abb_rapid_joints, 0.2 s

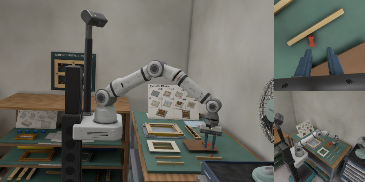R joints 32 53 70 0 58 -95, 630 -357 73, -1 0 -100, -90 44 1, 26. Torso joints 525. Base. Camera 115 -1639 567, 8 98 -16, 100 -8 5
MoveAbsJ [31.9,53.0,69.8,-0.3,57.7,-95.4], vmax, fine, tool0;
g_MoveTo 26.3;
Set_torso [524.9];
Set_base [0.0,0.0,0.0];

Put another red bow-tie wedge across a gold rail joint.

MoveAbsJ [32.4,55.4,64.9,0.0,59.7,-97.0], vmax, fine, tool0;
Set_base [-0.2,0.0,0.0];
